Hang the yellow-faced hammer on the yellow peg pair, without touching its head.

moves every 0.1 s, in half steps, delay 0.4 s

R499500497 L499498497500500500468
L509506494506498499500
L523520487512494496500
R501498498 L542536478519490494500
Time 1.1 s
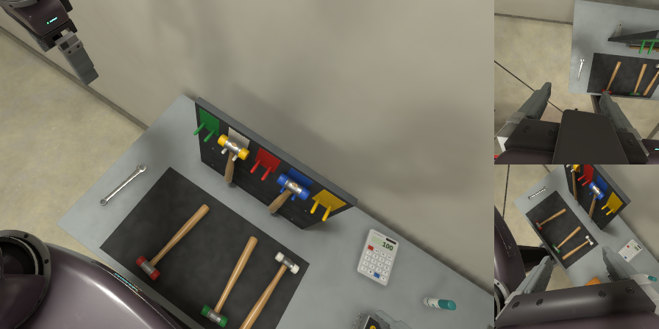C568 R545599228482590539588498547094e510498189 L433604336499600500578500437094e433504282

L560550468526486491500
L566552467530484489500
L560548468525484488500
L556544468523486487500
Re500498500 L554542471522488489500e525526485
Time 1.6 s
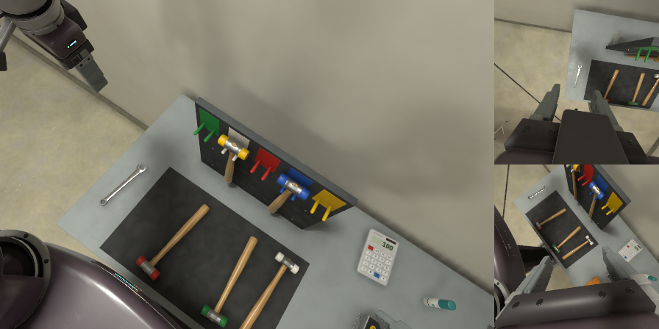C568 R545599228482590539588498547094e510498189 L440611333502599511582504442062e434504280

Re500496500 L554542471521492490500e525538478
Re502498501 L556540471520494489500e531540487
Re502496501 L562544470522496489500e545542502
L574554463529500486500
L586566459536504483500
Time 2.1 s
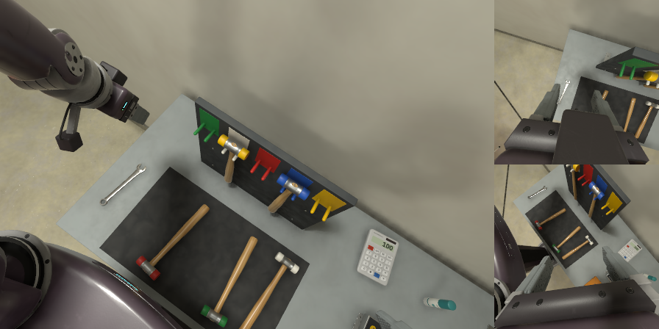C568 R546599228482590539588498547094e510497189 L456625325509594534589508455062e441507278

L592568457543512479500
L594566455549518475500
L594562455553522468500
L588556456552524463500
L566540463543520462500
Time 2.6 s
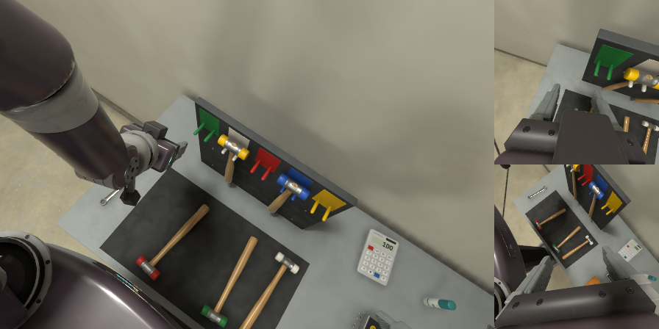C568 R546599227482590539588498547094e510497189 L476640316519579558590509458062e458523279

L547528474532516466500
L530516484520510477500
L516508491512506486500
L505504496506504492500
hold
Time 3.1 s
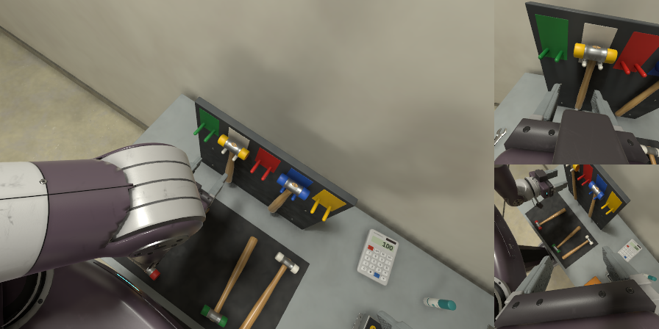C568 R546599227482590539588498547094e510497189 L499655306548537579585504447062e484564265

L500500500500500500500
hold
hold
hold
hold
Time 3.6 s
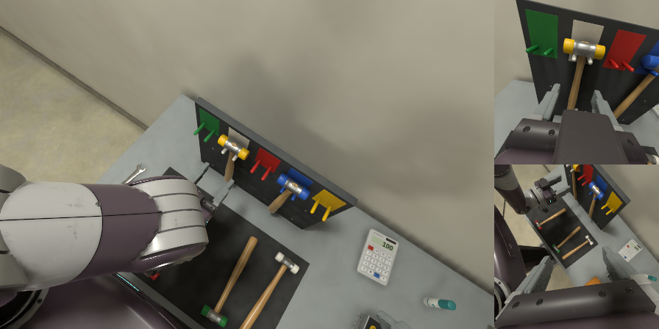C568 R546599227482590539588498547094e510497189 L502657305554526580583500444062e485576262

L496498499
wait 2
L501498503500500500478
L512500518
L524502536
L531502547
L531502547
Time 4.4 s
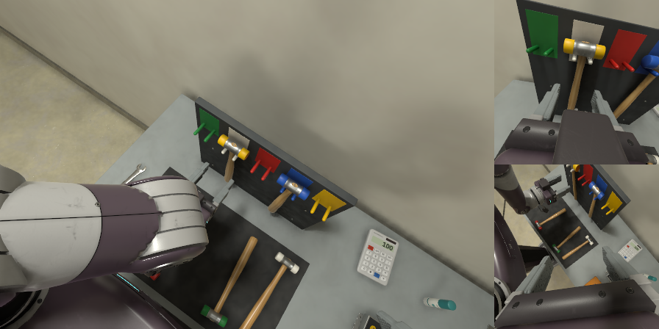C568 R546599227482590539588498547094e510497189 L502657305554526580583500444062e485575262

L523498537
L511498520
L504498508
hold
hold
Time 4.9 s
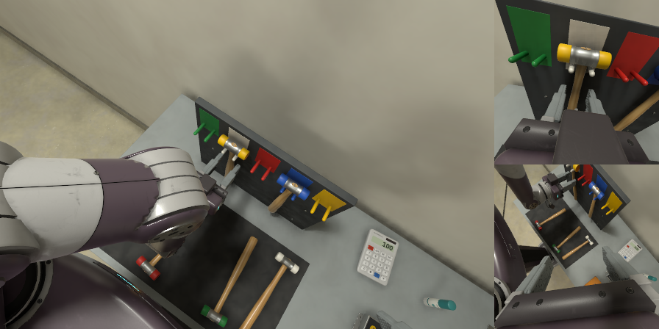C568 R546599228482590539588498547094e510497189 L509658314554526580583500444040e485575270

L498498499500500500460
hold
hold
hold
hold
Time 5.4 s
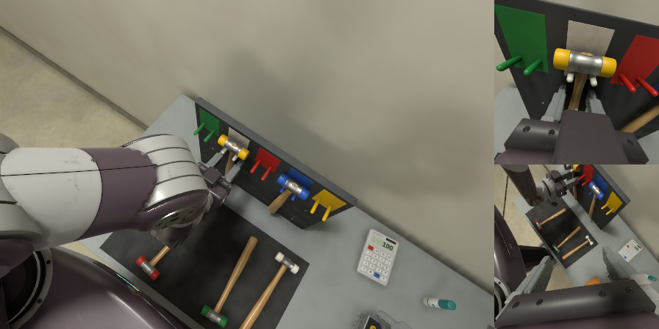C568 R546599227482590539588498547094e510497189 L511657317554526580583500444040e484574273

hold
L497490498
L493484493
L486484478
L475488461
L481492443
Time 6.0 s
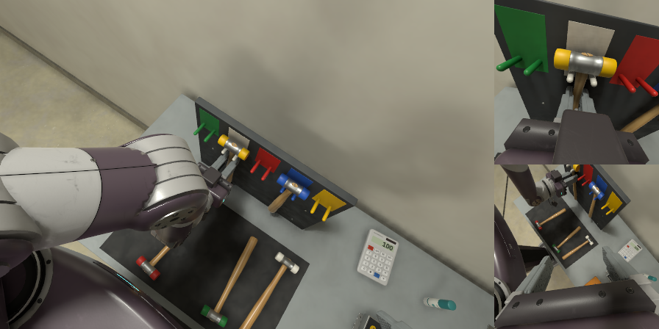C568 R546599228482590539588498547094e510497189 L511657317554526580583500444016e484574273

R497498498 L494496431
L528498430
L562498433
L580498439
L584498441
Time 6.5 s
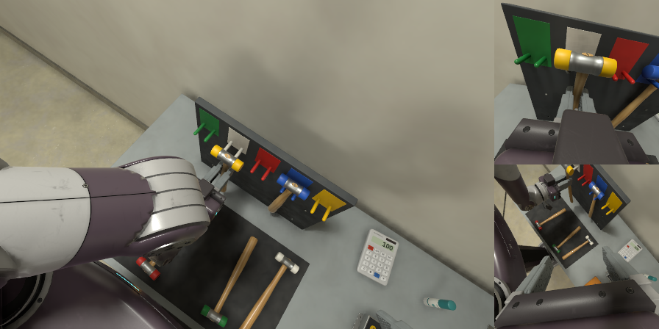C568 R546599228482590539588498547094e511497189 L507655307554526580583500444016e485572265

L583498443
L580498443
L583498443
L579498445
L571498452
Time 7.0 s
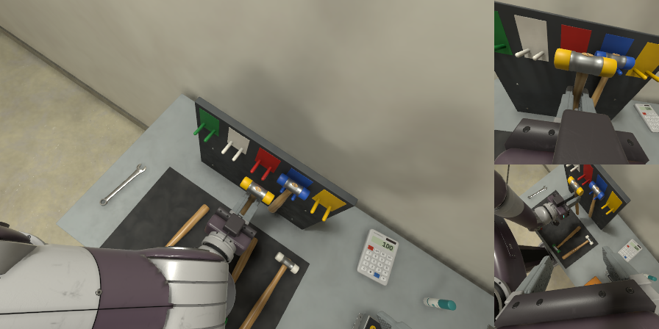C568 R546599227482590539588498547094e510497189 L526654290554526580583501444016e492571244

L565498462
L548496479
L531496494
L513498502
hold
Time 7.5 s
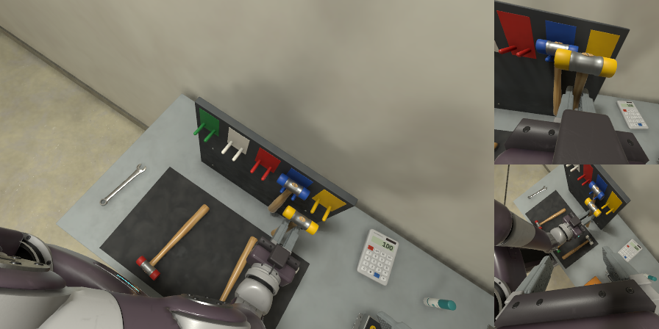C568 R546599227482590539588498547094e510497189 L548655275554526580583501444016e496574232

hold
hold
L507498512
L515500525
L519502532
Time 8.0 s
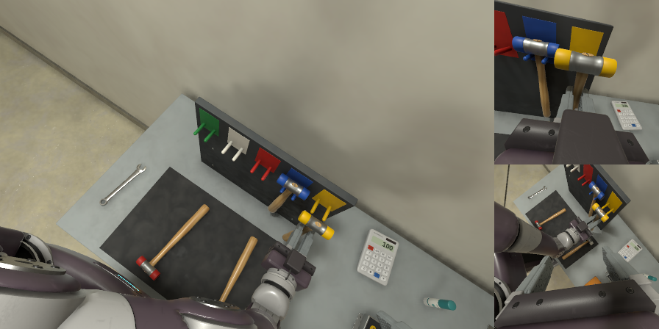C568 R546599227482590539588498547094e510497189 L554655273554526580583500444016e498576232

L521502533
L517502528499500497500
L511504522
L505506513
L501508506500500500500
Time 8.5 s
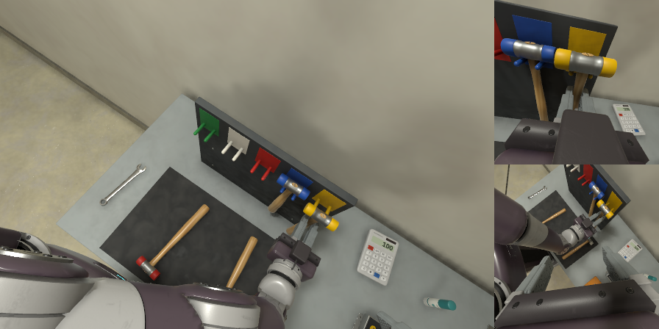C568 R546599227482590539588498547094e510497189 L558655279554526580583501444016e499577235

L500504500
hold
hold
L496500499500500500534
hold
